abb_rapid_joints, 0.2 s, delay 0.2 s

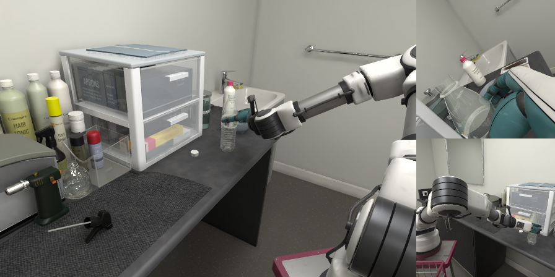R joints -38 -59 -109 126 19 -59 15, 318 -762 135, 59 -72 -37, -77 -63 0, 76, tips 15 2 124, 21 92 126, 4 95 125, -12 94 122. Camera 618 111 479, -21 -88 -43, -98 22 4
MoveAbsJ [-38.3,-58.6,-109.1,126.1,19.1,-58.9,14.5], vmax, fine, tool0;
g_MoveTo 76.0;
Set_thumb [15.3,2.1,124.3];
Set_index [20.9,91.8,125.5];
Set_middle [4.1,94.5,125.2];
Set_ring [-12.4,94.4,121.6];

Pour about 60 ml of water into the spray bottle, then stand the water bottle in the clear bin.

MoveAbsJ [-39.3,-58.8,-109.3,125.3,19.5,-59.0,14.3], vmax, fine, tool0;
g_MoveTo 60.2;
Set_thumb [15.3,10.6,124.3];
Set_index [20.9,83.7,125.5];
Set_middle [4.1,86.3,125.2];
Set_ring [-12.3,86.2,121.6];
